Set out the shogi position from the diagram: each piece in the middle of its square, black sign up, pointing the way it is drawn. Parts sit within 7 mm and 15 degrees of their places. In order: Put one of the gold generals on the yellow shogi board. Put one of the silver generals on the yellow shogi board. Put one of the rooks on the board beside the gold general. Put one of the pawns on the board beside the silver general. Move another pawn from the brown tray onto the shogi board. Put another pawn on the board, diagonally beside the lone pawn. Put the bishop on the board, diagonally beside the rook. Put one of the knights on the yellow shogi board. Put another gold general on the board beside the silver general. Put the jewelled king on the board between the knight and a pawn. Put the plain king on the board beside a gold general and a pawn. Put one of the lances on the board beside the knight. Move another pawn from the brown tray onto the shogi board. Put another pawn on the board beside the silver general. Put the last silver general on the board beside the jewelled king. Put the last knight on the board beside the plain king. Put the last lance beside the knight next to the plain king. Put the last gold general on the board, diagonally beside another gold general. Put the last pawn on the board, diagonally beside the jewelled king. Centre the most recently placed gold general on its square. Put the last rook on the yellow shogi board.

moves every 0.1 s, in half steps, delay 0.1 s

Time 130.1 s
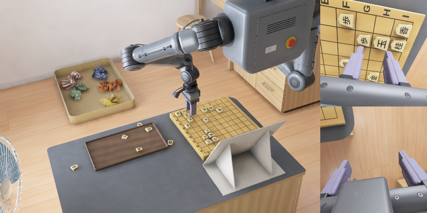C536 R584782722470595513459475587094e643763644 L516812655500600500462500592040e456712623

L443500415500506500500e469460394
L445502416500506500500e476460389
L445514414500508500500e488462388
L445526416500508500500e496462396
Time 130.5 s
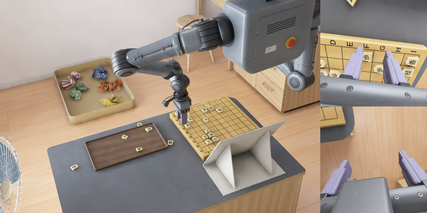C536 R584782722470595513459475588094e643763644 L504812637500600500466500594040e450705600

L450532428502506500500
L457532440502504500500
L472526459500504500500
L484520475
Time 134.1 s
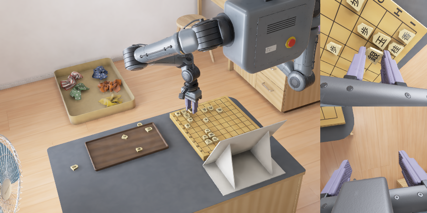C536 R584782722470595513459475587094e643763644 L519814662500600500428500570032e459715628

hold
hold
hold
L504510501500506498500
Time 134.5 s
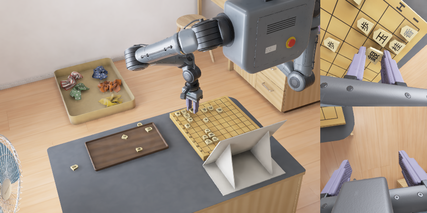C536 R584782722470595513459475587094e643763644 L520815663500600500427499569032e460716629

L507520503500510498500
L506522501
L502520500500502500500
L500516498
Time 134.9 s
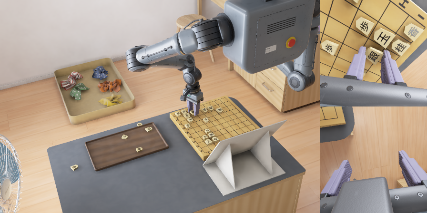C536 R584782722470595513459475588094e643763644 L521819663500600500430500572032e461717630

L500510498500500500510
L500504500500500500506
hold
hold
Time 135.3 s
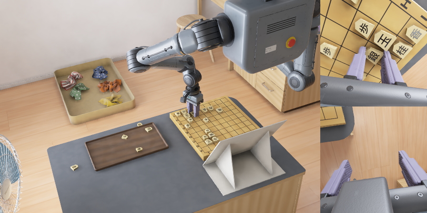C536 R584782722470595513459475587094e643763644 L521820663500600500431500572037e462719630

hold
L498492499
L498486499
L500478500
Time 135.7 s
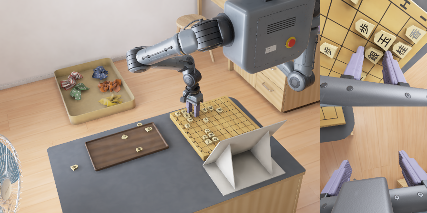C536 R584782722470595513459475588094e643763644 L520819663500600500431500572038e461718629

L500472502500502500493
L492470500500506500500
L479472497500514500500
L460484495500530500500
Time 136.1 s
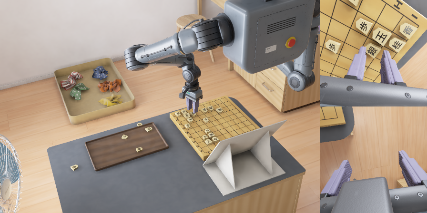C536 R584782722470595513459475587094e643763644 L519813663500600500433500575031e460716629

L443496493500544500500
L426500491500558500500e470460458
L413500490500568500500e471456454
L407500489500570500500e474460449
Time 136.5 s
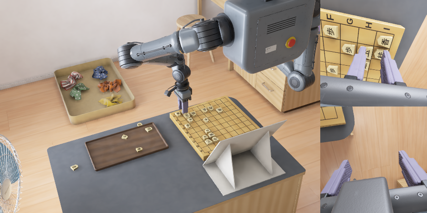C536 R584782722470595513459475588094e643763644 L505812661500600500465500594031e454709622

L409500489500570500500e477464448
L409500489502572500500e482466451
L407500489502572500500
L407498489500572502500
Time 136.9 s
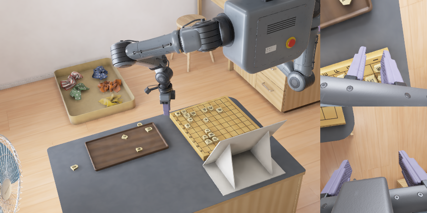C536 R584783722470595513459475588094e643763644 L485812659501600500518500598031e449700611

L409502489500572502500
L409514489500572500500
L409524489500570500500
L422530490500562500500
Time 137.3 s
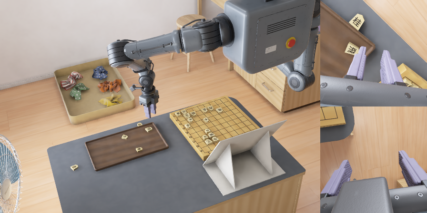C536 R584782722470595513459475588094e643763644 L464814656500600500567500575031e447696604

L437532492500552500500e500498510
L456528496502536500500
L473518498502522501500
L487510497500510502500
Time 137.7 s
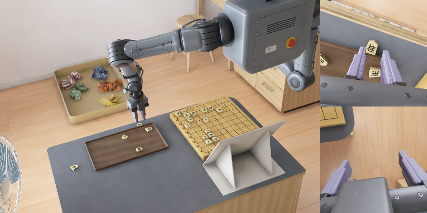C536 R584782722470595513459475587094e643763644 L452820655501600500588499548031e448696605

hold
hold
hold
L502514501500500500500
L502526501
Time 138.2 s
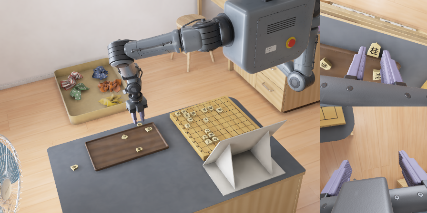C536 R584782722470595513459475588094e643763644 L451821655500600500589500546031e448696605

L502528501
L500524500500502500500
L500516500
L500508500500500500488
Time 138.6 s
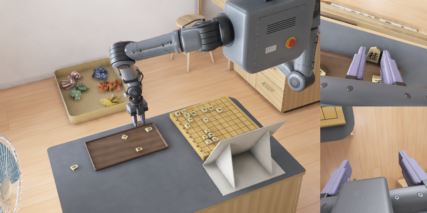C536 R584782722470595513459475588094e643763644 L451827655500600500589500545031e449699608

hold
hold
L500500500
hold
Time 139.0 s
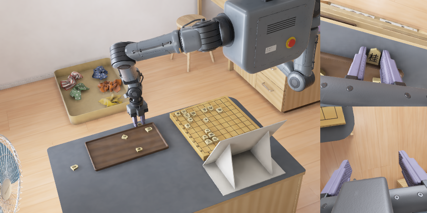C536 R584782722470595513459475587094e643763644 L451828655500600500589500545024e449700608

hold
L500498500500500500494
L500484500
L502468500
L509456494
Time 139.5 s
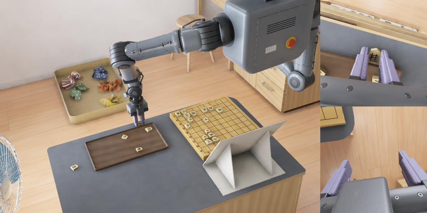C536 R584782722470595513459475587094e643763644 L452824655500600500589500545024e448698606

L521450485
L543448473
L563452461500498500500
L582472448
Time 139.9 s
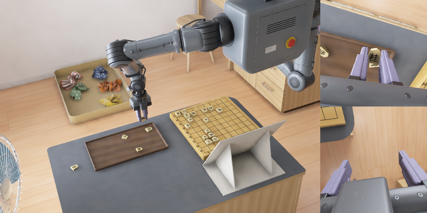C536 R584782722470595513459475588094e643763644 L458814651500600501589500545024e447693600

L594492439500498498500
L602502435498498499500e502504475
L602502437500496500500e503506487
L603500439
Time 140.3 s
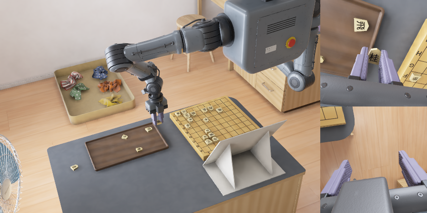C536 R584782722470595513459475588094e643763644 L479812637500600500588500547024e447693591

L602500437500498498500
L600500435e509530488
L600500437500498500500
L602500435500498500500
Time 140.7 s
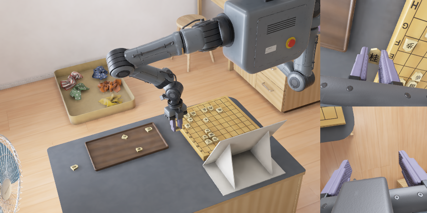C536 R584782722470595513459475587094e643763644 L501812623500600500588500548024e448697588

L600500437500498500500e513548501
L600500437500498498500
L600502437500498498500e521558495
L588504446502498500500e524554490
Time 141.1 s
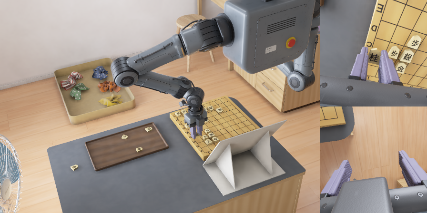C536 R584782722470595513459475588094e643763644 L524812609500600500587500550024e451707589

L572506456500498500500e522548499
L546510471e518538506
L527514483e514528507
L513510493e507516504
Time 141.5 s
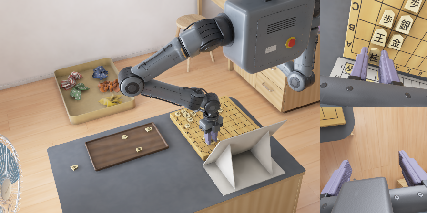C536 R584783722470595513459475588094e643763644 L537814600500600499586500551024e456718589

Le503506503
hold
hold
L500510500e503504497
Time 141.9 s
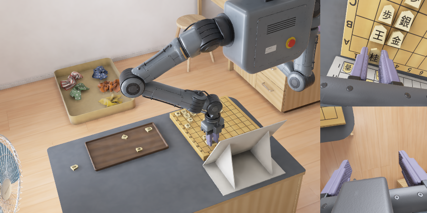C536 R584782722470595513459475588094e643763644 L538815600500600500586500551024e457720589

L498518500500502500500e506508492
L500522498e508510490
L500522500e508510492
L500516500e505506497
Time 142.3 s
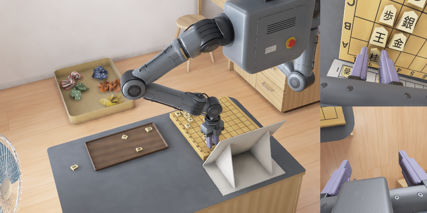C536 R584782722470595513459475587094e643763644 L538819599500600500587500550024e458722588

L499510502500500500510e502504500
L500504500500500500506e502502500
Le500500500
hold
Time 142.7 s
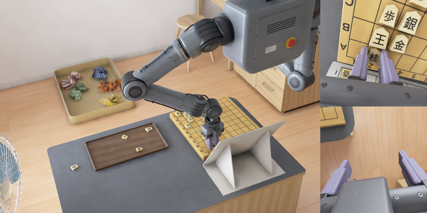C536 R584782722470595513459475587094e643763644 L538820600500600500587500550024e459723587

hold
hold
L500496500
L500484500e499494486
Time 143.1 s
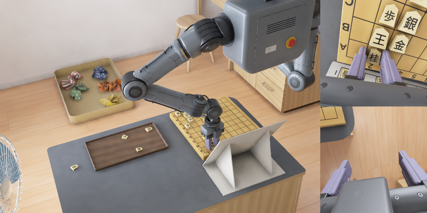C536 R584782722470595513459475588094e643763644 L538820600500600500587500550030e459723588

L498472500e496486474
L488464501e492474473
L474462502500502502506e485460473
L452476505
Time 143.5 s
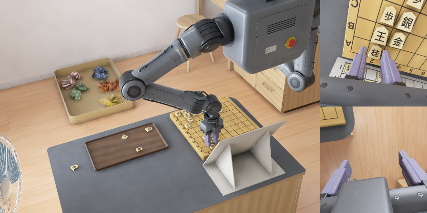C536 R584782722470595513459475588094e643763644 L536814600500600500587500550030e458719583

L432494506500502500500
L407500508500504498500
L393500507500504500500
L386500506500504500500
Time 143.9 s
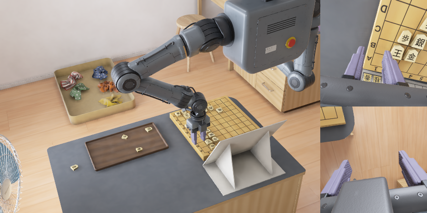C536 R584782722470595513459475588094e643763644 L519812602500600500588500547036e454705575

L389500508
L389500510500504500500
L387500510
L387500508500504500500
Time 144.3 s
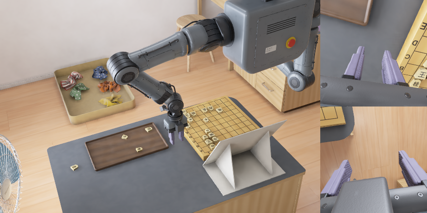C536 R584782722470595513459475588094e643763644 L492812604500600500589500545036e454687564

L387500508500504500500
L389506508500504500500
L391514509500504500500
L403524508
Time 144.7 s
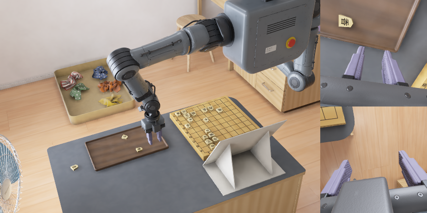C536 R584782722470595513459475588094e643763644 L470813605501600500591499542036e455683562

L422530508500502502500
L446528507
L468520503500502500500
L485510499
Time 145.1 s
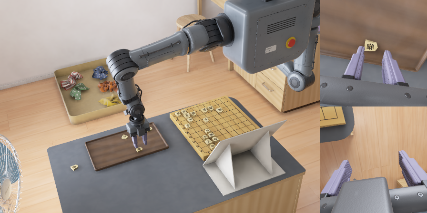C536 R584782722470595513459475588094e643763644 L455819607500600500591500541036e453686565

L496502499
L500500500
hold
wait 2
L502514500
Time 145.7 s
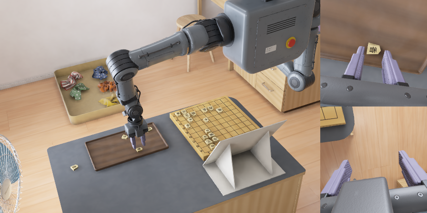C536 R584782722470595513459475587094e643763644 L453819607500600500591499541036e453687566

L502526501
L502528501
L500524502500498502500
L500516500
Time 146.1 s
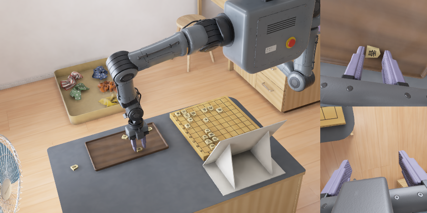C536 R584782722470595513459475588094e643763644 L454824607501600500591499541036e452689568

L500508498500500500486
L500504498
hold
hold
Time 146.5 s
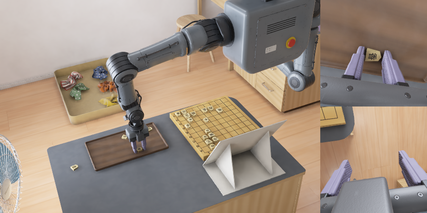C536 R584782722470595513459475587094e643763644 L454826607500600500591500541036e452691569

hold
hold
L500496500500500500493
L500484500500500500504
L500468500
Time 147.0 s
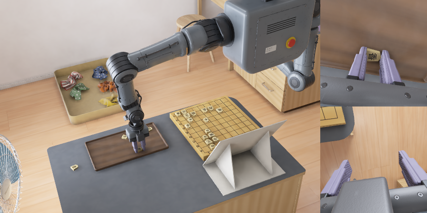C536 R584782722470595513459475588094e643763644 L454826607500600500591500541027e452690568

L510454500500492500500
L526450498500484500500
L550454494500472500500
L576464490500458500500
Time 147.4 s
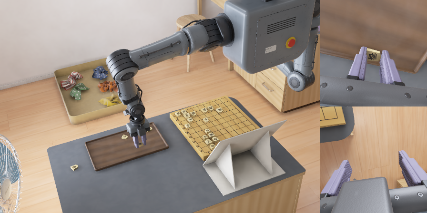C536 R584782722470595513459475587094e643763644 L456817607500600500589500546027e454685564

L598480487500444500500
L614494485500434498500
L621502484500430498500
L622502486500430500500
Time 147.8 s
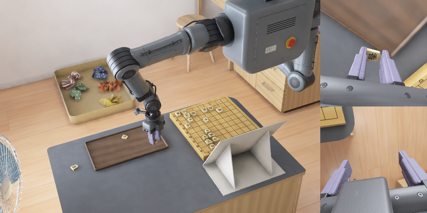C536 R584782722470595513459475588094e643763644 L477812604500600500563500578027e455682561

L622500486500430500500
L620500484500430500500
L620500484500430500500e495562538
L618502485500432498500e498572544
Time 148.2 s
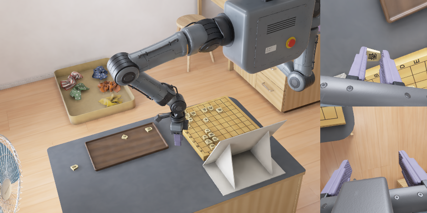C536 R584782722470595513459475588094e643763644 L503812600500600500514500599027e454691566

L602504488502440500500e507576537
L586506488500450500500
L560510492500466500500
L536516496500480500500
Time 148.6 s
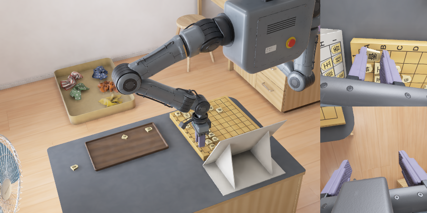C536 R584782722470595513459475588094e643763644 L526813597500600500469500595027e455707574

L514512499500490500500
hold
hold
L500508498
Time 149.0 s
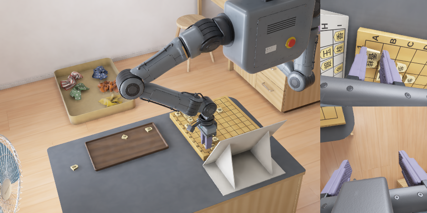C536 R584782722470595513459475587094e643763644 L531815597500600500460500591027e457713576

L501518498
L502522500500502500500
L500522502
L498516500
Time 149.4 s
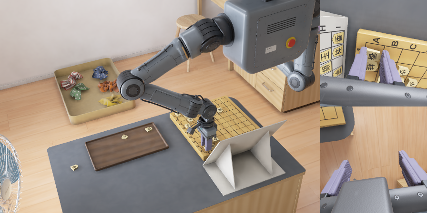C536 R584782722470595513459475588094e643763644 L531819597500600500460500592027e457716578

L500508498500500500510
L500504498500500500506
L500502500
hold
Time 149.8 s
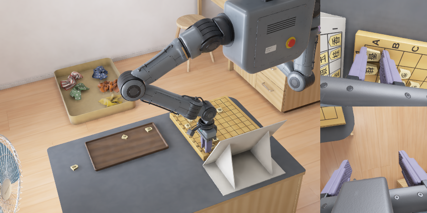C536 R584782722470595513459475587094e643763644 L531820597500600500460500592027e458716578

hold
hold
hold
hold
L500498500
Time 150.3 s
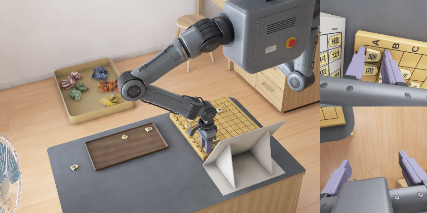C536 R584782722470595513459475588094e643763644 L531820597500600500460500592033e458716578

L500486500
L498472500
L487460499
L472456496500502502509
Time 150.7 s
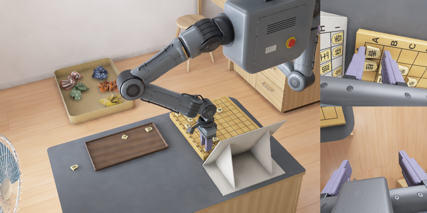C536 R584782722470595513459475587094e643763644 L530816597500600500460500592033e457714577

L447472492499506504500
L420492490497508507500
L395500490496510509500
L380500487496512509500
